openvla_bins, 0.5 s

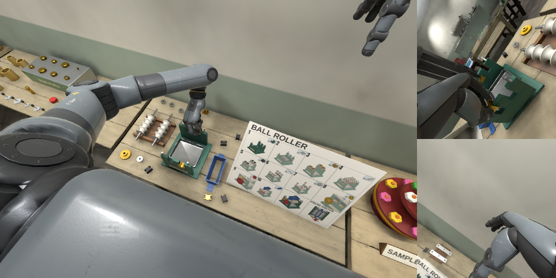R 288 -198 310, 0 49 87, 37 -81 46, 96, tips 17 -13 122, 29 106 123, 6 107 125, -18 107 121. L -49 -44 737, 26 61 74, 48 -75 45, 11, tips 17 -33 123, 25 -61 125, 6 -59 124, -14 -43 57. Base. Head 22 60. Camera 1549, 0 -50 -87

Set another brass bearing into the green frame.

128 128 128 128 128 128 255 128 128 128 128 128 128 128 128 128 128 128 128 128 133 137 128 128 128 0 128 128 128 128 129 128 128 128 128 128 128 128 128 128 128 128 128
